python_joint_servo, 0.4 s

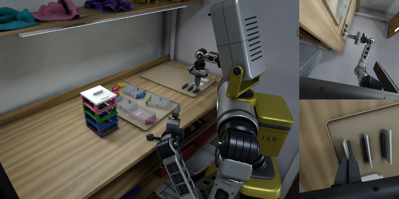R joints 107 117 -102 105 -97 94 -77, 215 -575 55, 0 0 -100, 91 -42 0, 3. L joints 4 20 -21 139 -99 69 -127, 265 -27 146, 0 -99 -17, 0 -17 99, 110. Torso joints 329. Base. Camera 176 742 738, 22 -82 -53, -96 -27 1
right.servo_j([1.865, 2.047, -1.788, 1.829, -1.688, 1.645, -1.344])
right.gripper.move(0.003)
left.servo_j([0.067, 0.347, -0.371, 2.429, -1.729, 1.205, -2.223])
left.gripper.move(0.110)
torso.move(0.329)
base.move(0.000, 0.000, 0.000)

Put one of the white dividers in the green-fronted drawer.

right.servo_j([1.924, 1.902, -1.822, 1.931, -1.648, 1.686, -1.193])
right.gripper.move(0.000)
left.servo_j([0.058, 0.348, -0.372, 2.423, -1.728, 1.201, -2.237])
torso.move(0.332)
